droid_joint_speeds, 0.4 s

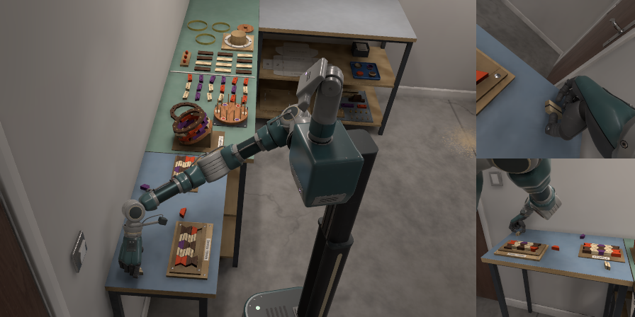R joints 54 7 -49 39 77 -62 -68, 647 24 15, 1 1 -100, 19 98 2, 13, tips 17 27 106, 18 67 108, 6 44 74, -10 41 66, -21 40 59. Torso joints 826. Base. Camera 570 1023 1433, -18 -72 -67, -98 20 5

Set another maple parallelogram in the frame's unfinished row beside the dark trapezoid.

[0.00, -0.01, 0.01, -0.04, 0.00, 0.01, -0.03, 0.93, 0.000, 0.007, 0.000, 0.000, -0.016, 0.000, 0.000, 0.000, 0.000, 0.000, 0.000, 0.000, 0.000, 0.000, 0.000, 0.000, 0.000, 0.000, 0.000]
